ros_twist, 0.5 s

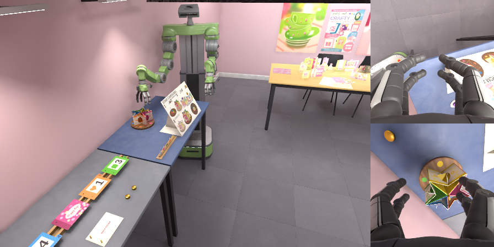R 611 -360 155, 21 -3 -98, 65 75 12, 103, tips 18 -59 147, 18 60 147, -18 60 147, -18 -59 147. L 407 186 138, 33 2 -94, 84 -46 28, 24, tips 19 20 147, 18 -20 146, -18 -20 146, -18 20 146. Base. Camera 2215 178 952, -84 -11 -53, -10 99 -4

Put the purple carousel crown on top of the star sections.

right_twist: {linear: {x: -0.122, y: 0.192, z: -0.077}, angular: {x: -0.33, y: -0.07, z: 1.01}}
right_gripper: {position: 0.073}
right_thumb: {thumb_x: 0.000, thumb_y: 0.020, thumb_z: 0.000}
right_index: {index_x: 0.000, index_y: -0.034, index_z: -0.012}
right_middle: {middle_x: 0.000, middle_y: -0.032, middle_z: -0.014}
right_ring: {ring_x: 0.000, ring_y: 0.036, ring_z: -0.020}
left_twist: {linear: {x: 0.000, y: 0.001, z: -0.001}, angular: {x: 0.00, y: 0.00, z: 0.00}}
left_gripper: {position: 0.024}
left_thumb: {thumb_x: 0.000, thumb_y: 0.000, thumb_z: 0.000}
left_index: {index_x: 0.000, index_y: 0.000, index_z: 0.000}
left_middle: {middle_x: 0.000, middle_y: 0.000, middle_z: 0.000}
left_ring: {ring_x: 0.000, ring_y: 0.000, ring_z: 0.000}
cmd_vel: {linear: {x: 0.000, y: 0.000}, angular: {z: 0.000}}
